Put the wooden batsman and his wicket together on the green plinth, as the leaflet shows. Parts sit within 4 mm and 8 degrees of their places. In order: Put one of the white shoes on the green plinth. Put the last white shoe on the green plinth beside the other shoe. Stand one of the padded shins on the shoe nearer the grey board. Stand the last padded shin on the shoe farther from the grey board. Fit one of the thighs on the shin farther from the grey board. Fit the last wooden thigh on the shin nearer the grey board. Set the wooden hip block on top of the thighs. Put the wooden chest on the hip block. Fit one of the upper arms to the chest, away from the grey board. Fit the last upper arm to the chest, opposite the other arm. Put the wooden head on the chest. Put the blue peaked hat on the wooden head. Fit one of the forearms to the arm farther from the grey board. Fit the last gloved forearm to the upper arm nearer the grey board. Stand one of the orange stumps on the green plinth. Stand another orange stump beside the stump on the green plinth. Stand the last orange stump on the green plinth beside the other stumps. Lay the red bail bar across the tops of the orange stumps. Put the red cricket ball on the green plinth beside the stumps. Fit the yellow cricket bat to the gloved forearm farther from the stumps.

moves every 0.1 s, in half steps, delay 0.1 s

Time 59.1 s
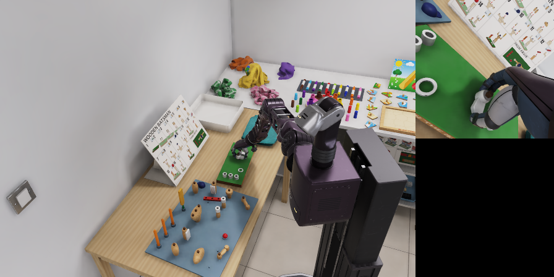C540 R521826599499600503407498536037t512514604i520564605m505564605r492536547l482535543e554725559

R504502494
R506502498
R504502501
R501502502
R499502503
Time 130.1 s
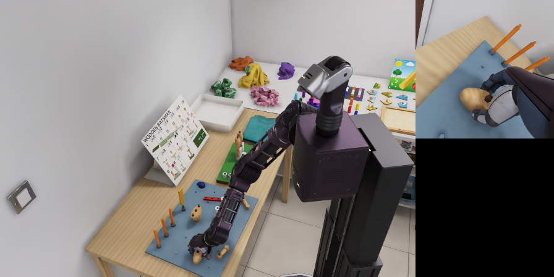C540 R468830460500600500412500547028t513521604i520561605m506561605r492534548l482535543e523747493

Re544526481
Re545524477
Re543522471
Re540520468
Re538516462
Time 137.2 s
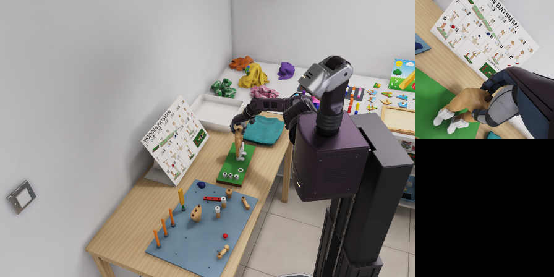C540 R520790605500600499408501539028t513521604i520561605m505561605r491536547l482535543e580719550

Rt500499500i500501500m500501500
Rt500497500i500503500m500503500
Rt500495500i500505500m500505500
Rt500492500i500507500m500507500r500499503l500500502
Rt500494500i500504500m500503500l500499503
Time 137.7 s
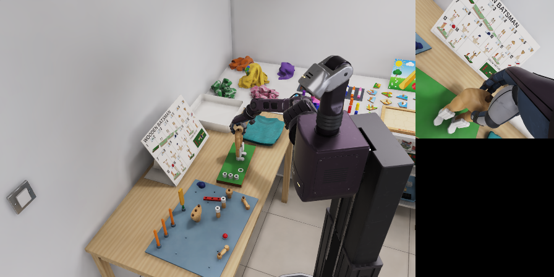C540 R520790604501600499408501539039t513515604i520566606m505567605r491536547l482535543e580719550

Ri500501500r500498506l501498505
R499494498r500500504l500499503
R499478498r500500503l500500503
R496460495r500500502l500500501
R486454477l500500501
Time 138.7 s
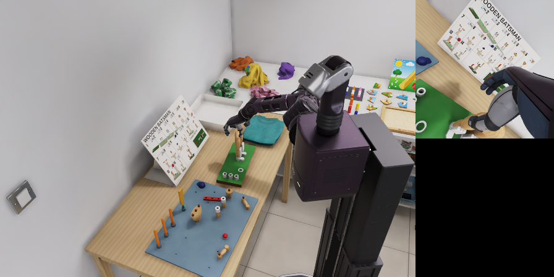C540 R511784587501600500408501540049t512509604i520570606m505570605r491534555l481534549e587714551

R442524401500502500500
R444526401
R445526402501502502500
R445528402501502502500
R443528405500502500500
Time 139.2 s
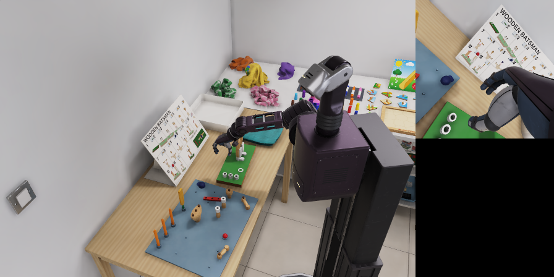C540 R496791563500600500409500541049t512508604i520570606m505570605r491534555l481534549e582730543

R443530403500502500500
R445530402
R445530402500502500500
R445530402
R445532404500502500500
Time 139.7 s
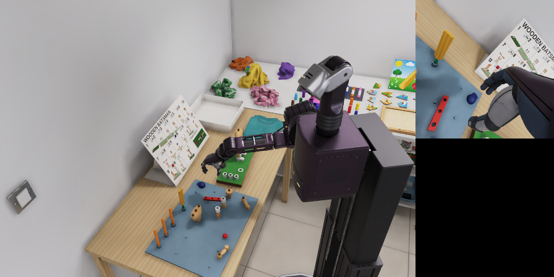C540 R484798541501600501410500543049t512508604i520570606m505570605r491534555l481534549e573742532

R445534404
R445532404500502500500
R449532409500502500500
R454530418
R463526432
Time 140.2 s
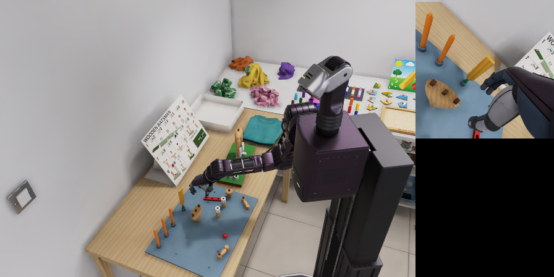C540 R469807516501600500410501544049t512508604i520570606m505570605r491534555l481534549e557754511

R470520449
R484512470
R494502489501502502500
R501500497
hold
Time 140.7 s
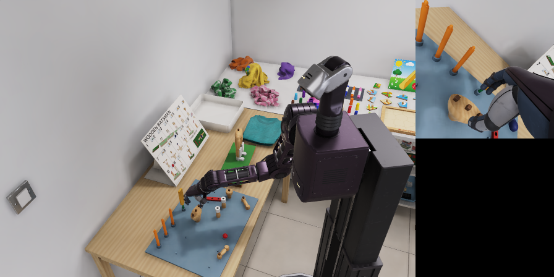C540 R465810509500600501411500545049t512508604i520570606m505570605r491534555l481534549e553756505

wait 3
R503500501
hold
R502500499
hold
hold
R501514491
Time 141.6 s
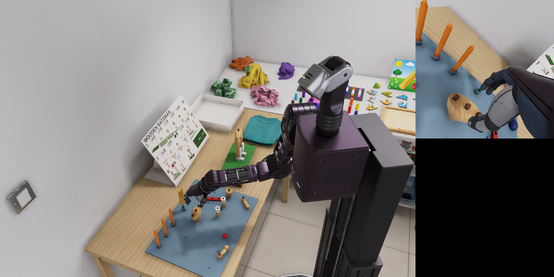C540 R466810509500600501411500545049t512508604i520570606m505570605r491534555l481534549e553756505

R502530487
R500538487
R499538492
R500532494
R501526496t500505500i500495500m500495500l501499501
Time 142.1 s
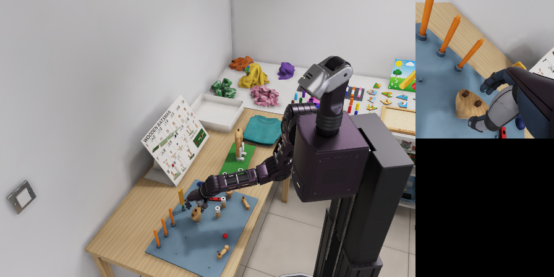C540 R466818507500600501411500545049t512508604i520570606m505570605r491534555l481534549e552756502

R499518498t500506500i500498500m500497500
R500512500t500504500i500496500m500496500
R502506499t500507499i500497499m500497499
R501502497t500499500i500499500m500499500
Rt500499500
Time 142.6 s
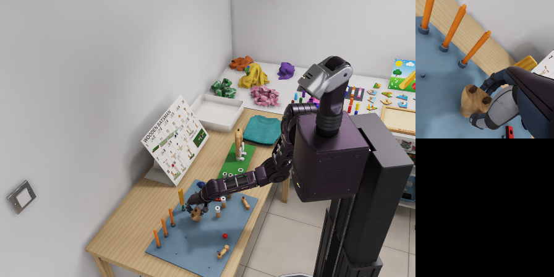C540 R466821507500600501411500545040t513514604i520566605m505566605r491534555l482533550e551756501

Ri500496500m500496500
Rm500495500
Ri500495500m500495500
Ri500495500m500495500
Ri500495500m500501500
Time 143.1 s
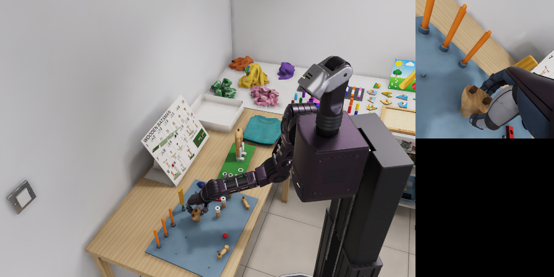C540 R466821507500600501411500545037t512512604i520562605m505561605r491534555l482533550e551756501

Rt500506500i500499500m500498500
Rt501515498i499496499m500495498r500500498l500500498
Rt502522496i499492498m500490497
Rt502521495i499490497m500490496r500500498l501500498
Rt502521495i499488497m500488496r500500498l501501498
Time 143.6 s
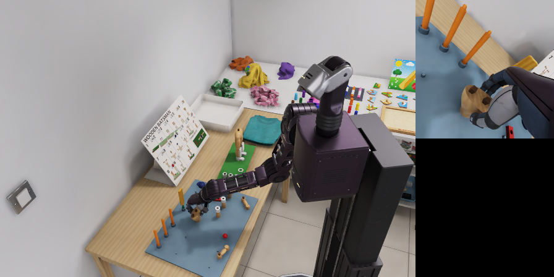C540 R466821507500600501411500545033t513515604i520561605m505561605r492534553l482533548e551756501

Rr500500498
Rr500500498l500500498
Rr500500498l500500498
hold
R503490501t502522495r500500498l500500498
R504472505
R511456520500498500500r500501498l500501498
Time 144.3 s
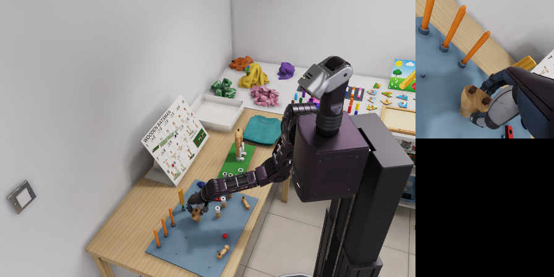C540 R466819508500600501411500545033t513515604i521560605m506560605r492534550l482533544e552756502

R522446541
R535442560
R541440573500498500500m499490497r500501499l500501499e548474575
R545440580
R547438584500496500500
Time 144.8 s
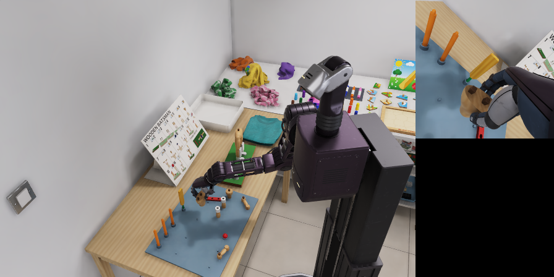C540 R474805523500600500410500544032t513515604i521560605m505560605r492536548l482535543e562752518

R548440583
R547440584500496500500
R547442584
R547444584500498500500
R549446585499498498500
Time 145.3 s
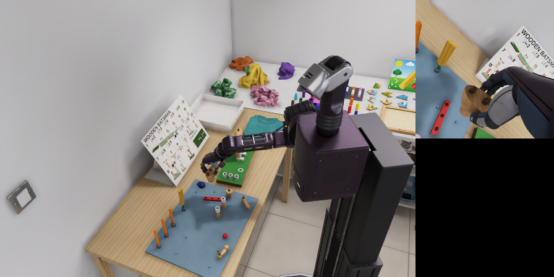C540 R486790545500600500409500541032t513515604i520560605m505560605r492536548l482535542e575739535

R549444585499496498500
R547446586502496499500
R547446586
R547450586500498500500
R548450587500496500500
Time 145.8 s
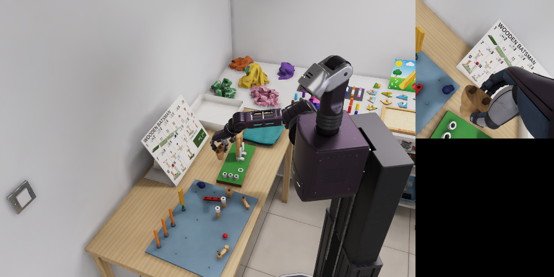C540 R498777567500600500408500538032t513515604i520560605m505560605r492536548l482535542e585722547

R548452587
R548452589502498499500e520472508
R550456589502498499500e513490500
R551460591e503504497
R550466587501496497500e493498504
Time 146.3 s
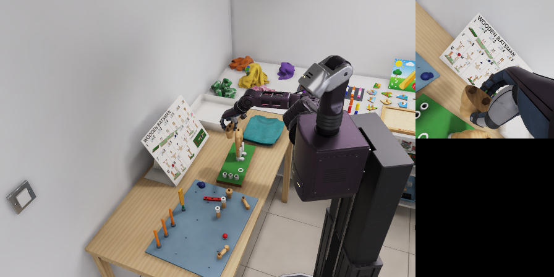C540 R511765591500600501407499536032t513515604i520560605m505560605r492536548l482535542e590715549

R546474582
R541482573
R532494559500498500500
R523500539
R509500516502500499500
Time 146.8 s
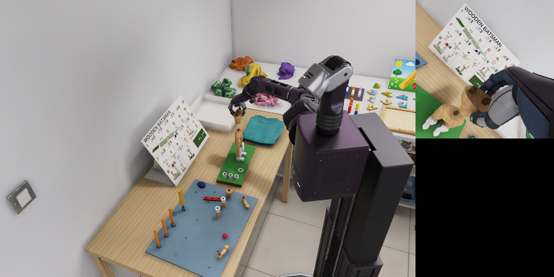C540 R521762608500600500406500534032t513515604i520560605m505560605r492536548l482535542e586713551

hold
hold
R499500498
R499500498
R499500496
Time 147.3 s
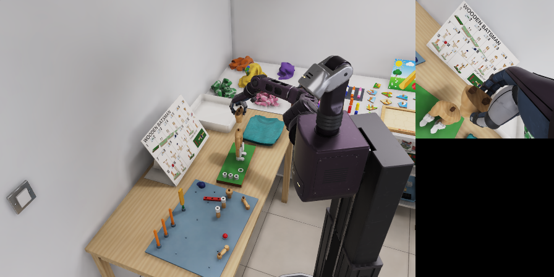C540 R521762609500600501406500534032t513515604i520560605m505560605r492536548l482535542e586713552

R494508487499500498500
R491518478499500496500
R491528478500500494500
R492532484498500494500
R495526491
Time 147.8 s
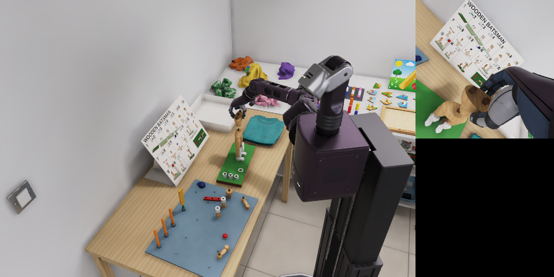C540 R520767605503600500406503534032t513515604i520560605m505560605r492536548l482535542e586714551

R498516494
R499510496
R501508496
R499508498
R499508498
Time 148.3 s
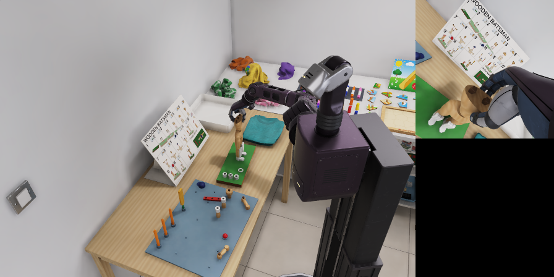C540 R520771605504600499406504534032t513515604i520560605m505560605r492536548l482535542e585716551

hold
hold
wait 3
R499498496t501522494i498489497m500490497r500501499
R496498495
hold
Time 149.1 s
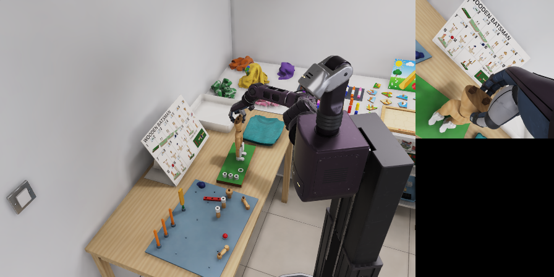C540 R520772605504600499406504534032t512515604i520560605m505560605r492536547l482535542e585716550

hold
hold
R499500496
R499504496
R501506497
R499508498t501516497i499491498m500492498
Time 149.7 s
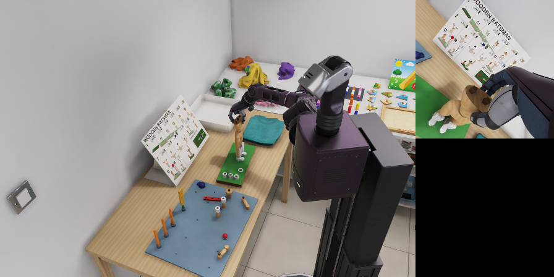C540 R520773605504600499406504534032t512515604i520560605m505560605r492537547l482535542e584717550

Rt500506499i500497499m500497499
Rt500499500i500501500m500501500
Rt500497500i500503500m500503500
Rt500496500i500505500m500505500
Rt500495500i500507500m500508500r500498503l500499503
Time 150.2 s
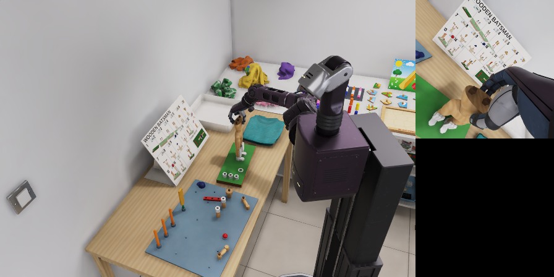C540 R519773605504600499406504534039t512512604i520563605m505563605r492537547l482535542e584717550

Rt500498500i500505500m500506500r500499503
Rm500503500r500498506l500498505
R499496496t501501500r500500504l500499502
R499478496r500500502
R500456494r500500502l501500501
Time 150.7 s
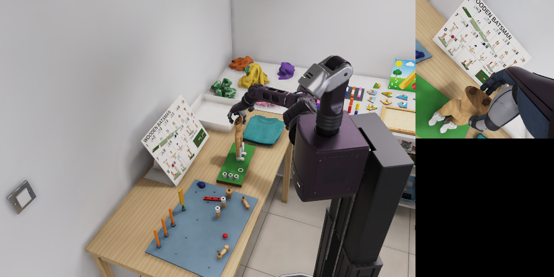C540 R519772605504600499406504534046t513510604i520568605m505569605r492535553l482533547e585716550

R499436485
R498430469500496500500t500506500i500495500m500495500r500499503l501500503
R498460437500488500500
R501500407500482500500i500495500m500495500l500500502e540530468
R500536392500478500500t500504500i500496500m500496500e535556453
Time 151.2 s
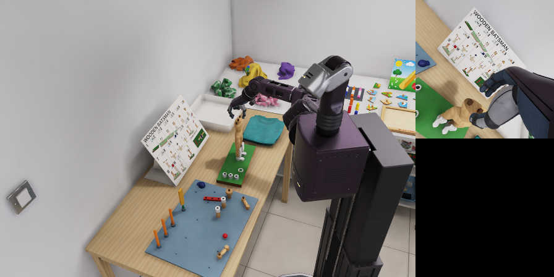C540 R520761594504600500404504528036t513515604i520563605m505564605r492534556l482533550e593715548

R498554393499478503500t500504500i500498500m500497499
R496566400499476503500t500502500i500498500m500498500
R498570404498476501500t500506499i500497500m500496499r500500499
R498574406498476501500t500499500i500500501m501500500r499500500
R499576408499476503500t500499500i500501500
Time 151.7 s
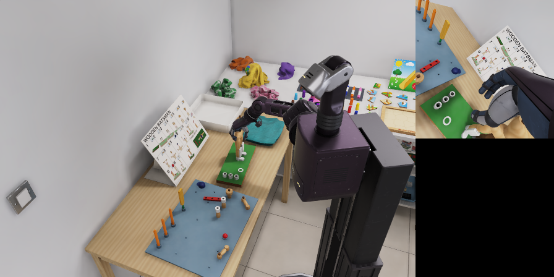C540 R520777569503600501400503508027t513520604i520560605m505559605r492534555l482533550e600726537

R497576408499478503500i500501500
R498576412501478502500
R498578412500476500500
R499580414498476501500
R500582416498478501500e492526477
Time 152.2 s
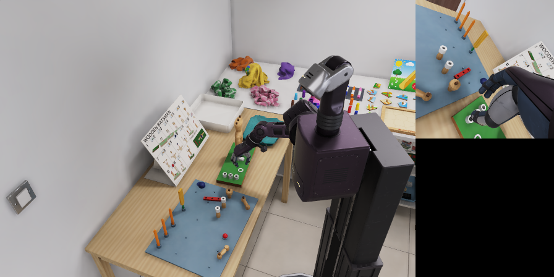C540 R520797547501600501401502487031t513518604i520561605m506561605r491534556l482533550e601734528

R499582420499478503500e489524478
R499580427499478503500
R499574433498480501500
R498562444500486500500
R498550456500492500500
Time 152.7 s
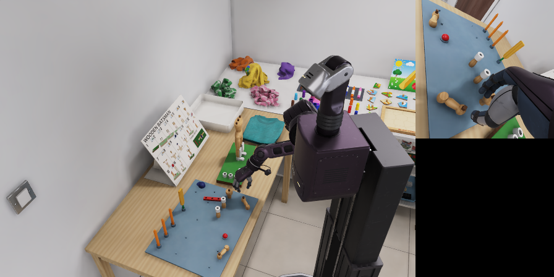C540 R520817530500600500404500471031t513518604i520561605m506561605r491534556l482533550e597741522

R498528475500496500500
hold
hold
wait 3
R500500500
hold
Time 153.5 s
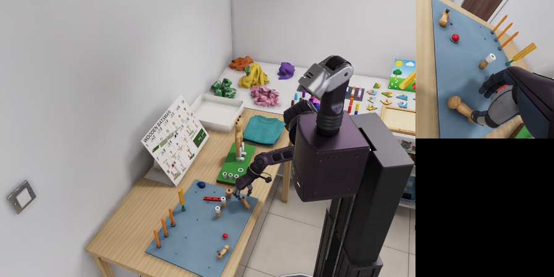C540 R520820527500600500405500469031t513518604i520561605m506561605r491534556l482533550e596743521

hold
hold
R504520494500498500500
R511540490
R510546492500498500500
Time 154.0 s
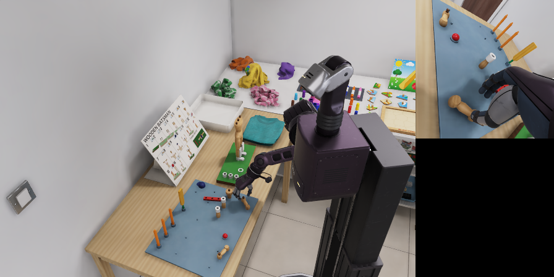C540 R521823526500600500405500468031t513518604i520561605m506561605r491534556l482533550e595743520

R504540494t500504500i500495500m500496500
R499528498
R499518498t500504500m500496500
R497508499m499499500
Rt500509498i499495499m499496499r501500498l500500499
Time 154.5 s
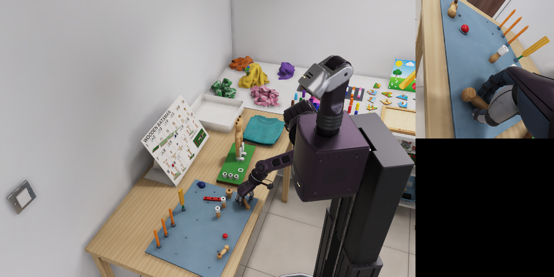C540 R522831526500600500405500468022t513522604i520556605m506557605r491534556l482533550e591746519

Rt500502500i500498500m500499500r501500500l501500500
Rt500508498i500495499m500496499r500500498l500500498
Rt500496501i500501500m500497501r500500501l500500501
Ri500501500
Rm500497501l500500501
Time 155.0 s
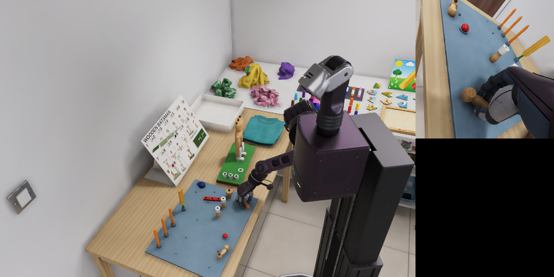C540 R522831526500600500405500468016t513525604i520554605m505553605r492534555l482533549e591746519

Rm500495500
Rm500495500
Rm500495500
Rm500494500
Rt500508498i500497499m500497498r500500499
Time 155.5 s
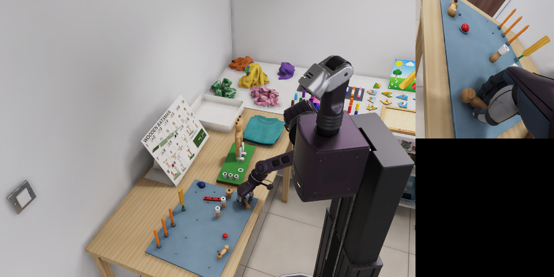C540 R522831526500600500405500468017t513522604i520554605m505548606r492534556l482533550e591746519

Rt501517495i499494498m500495496r500500498l500500498
Rt502524492i499491497m499493494r500500497l501500498
Rt501519494m499490495
Ri499492498m499489495r500500498l501500498
Rr500500498
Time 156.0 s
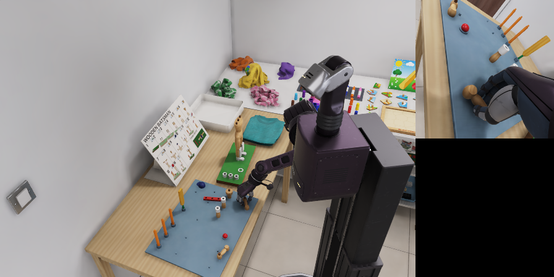C540 R522831526500600500405500468011t514526604i520552604m505548605r492534553l483533548e591746519

Rr500500498l500500498
Rr500500498l500500498
R499490498
R499470498t500518494r500500498l500500498
R499448504
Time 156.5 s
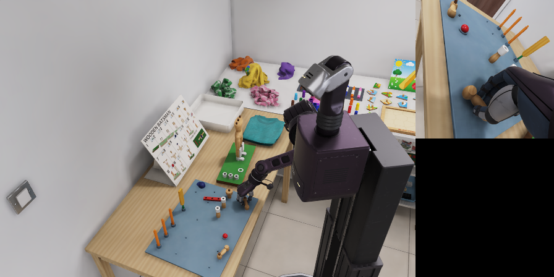C540 R522829526500600500405500468011t514526604i519552605m504547605r492533550l482533545e593745519

R501430515500504500500
R499418530500510500500i499492497r500501499l500501499
R500410544500514500500e534466520
R500406557500516500500
R502410565500518500500
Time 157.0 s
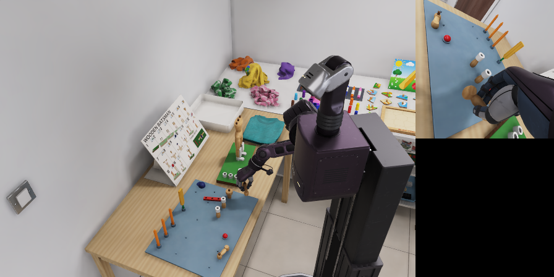C540 R522808535500600500403500476011t513526604i520551605m504547605r492534548l482534544e601736525

R502416569500518500500m500490495r499501499l500501499
R501418573500518500500
R502422575500518500500
R501424580500518500500
R502426582500518500500
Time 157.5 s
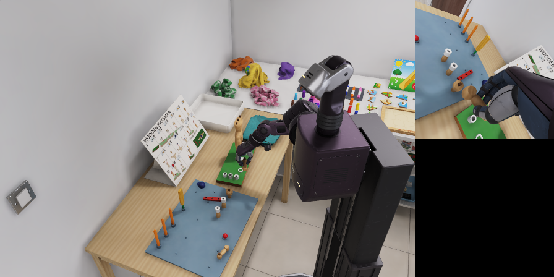C540 R523787554500600500400500492011t513526604i520551604m505547605r491535547l482535543e605726533

R500430584500520500500e494474527
R501432586500520500500e487494517
R501434586500518500500e480496517
R502436588502518499500
R502440590502518499500
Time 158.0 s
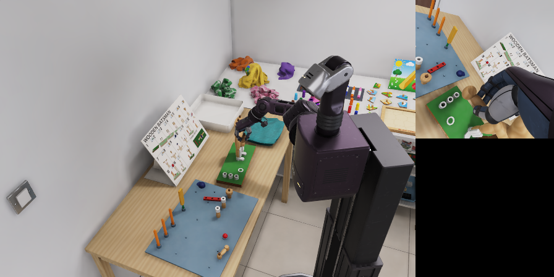C540 R523770576500600500400500508011t513526604i520551604m505547605r491535547l482535543e601722539

R501444592500518500500
R502446594500518500500
R502450596501518497500
R502456601501518497500
R501468599502518499500t499518494r500501499
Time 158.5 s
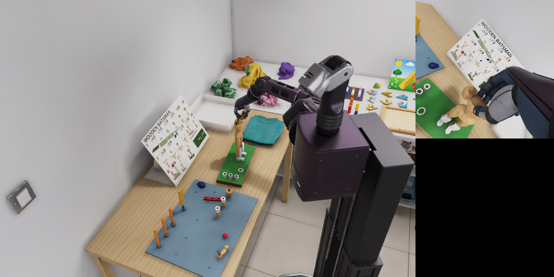C540 R524757601500600499403500523011t513526604i520551604m505547605r491535547l482535543e592714549

R502482594502518499500
R502498583502514499500
R500514565504510499500
R501518540
hold
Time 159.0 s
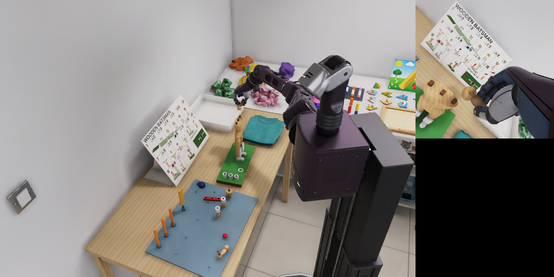C540 R525757621499600499406500534011t512526604i520551604m505547605r491536547l482535543e577709556

hold
R501500497
hold
hold
hold
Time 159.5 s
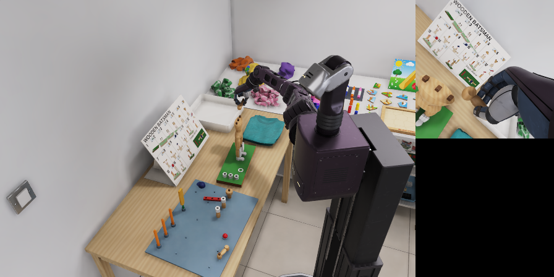C540 R525758621500600500406500534011t512526604i520551604m505547605r491536547l482535543e576708556

hold
R500498494t501518494
R499498492
hold
hold
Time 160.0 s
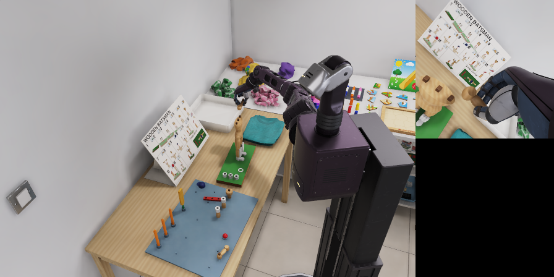C540 R525758621500600500406500534011t512526604i520551604m505547605r491536547l482535543e576709555

hold
R498506486500496500500
R494514477500490500500
R496522476502486499500
R496522482503486501500
R498520488503490501500
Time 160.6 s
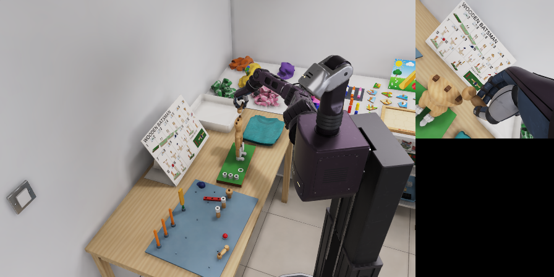C540 R524762618500600501403499526011t512526604i520551604m505547605r491536547l482535543e577711554

R498514494
R499510496
R499508496
R499508496
R499506496t502518493
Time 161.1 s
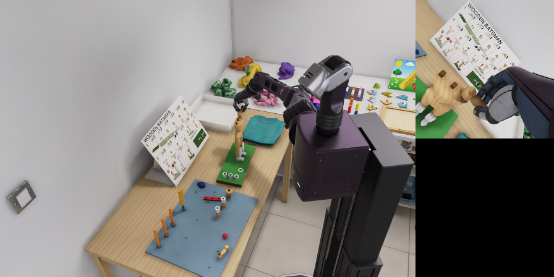C540 R524765617499600502403499524011t512526604i520551604m505547605r491536547l482535543e576713554

R499504496
hold
hold
hold
R499504496
R499508496t501513496i499494498m500493496
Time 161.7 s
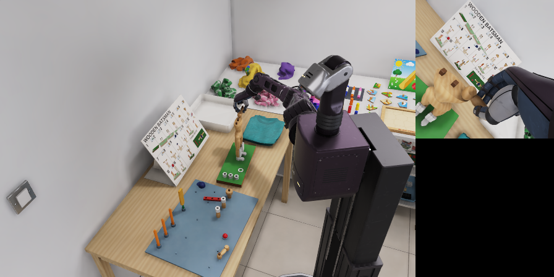C540 R524766617499600502403499524011t513526604i520551604m505547605r491536547l482535543e576713554

R499506496t500505499i500498500m500497499
R499502496t500499500i500501500m500501500
Rt500497500i500503500m499503500
Rt500495500i500505500m500505500
Rt500495500i500507500m500511499r500499503l500499503
